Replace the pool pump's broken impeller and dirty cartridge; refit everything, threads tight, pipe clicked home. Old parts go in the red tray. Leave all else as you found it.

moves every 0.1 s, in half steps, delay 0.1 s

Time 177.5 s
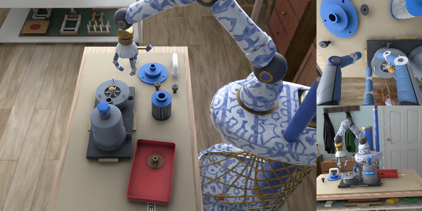C552 R473730484500600500450500414043t500470647i525515647m474514646e544628468

R560530569
R560532567
R559532565
R554530562
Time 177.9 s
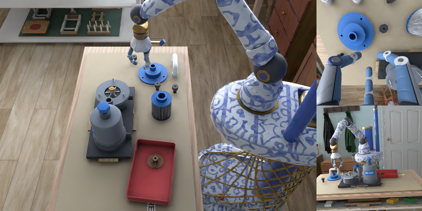C552 R489737502500600500450500414043t500470647i525515647m474514646e551627478

R543524549
R530516532
R516508516
hold
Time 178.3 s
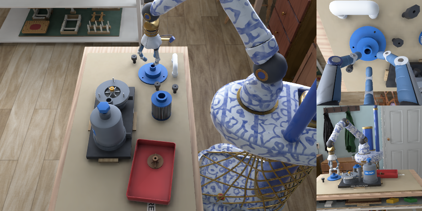C552 R496741511500600500450500414043t500470647i525515647m474514646e554628482

R500500500
hold
R500502500
R500514500500496500500
R500528500500494500500
